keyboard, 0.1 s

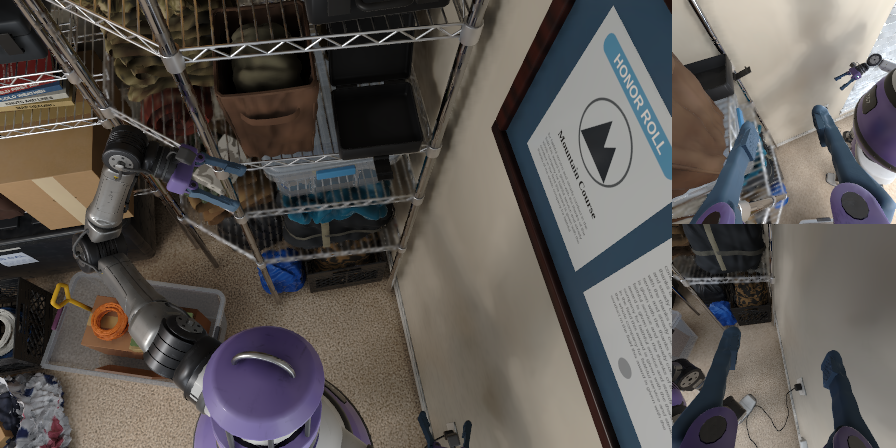R 259 1349 46, 6 61 79, 97 14 -18, 100. L -207 905 469, 87 49 -11, -7 -10 -99, 68. Camera 2257, -1 92 39, 100 1 0

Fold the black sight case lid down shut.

L> d14 r6 s6 e2 l3 x12
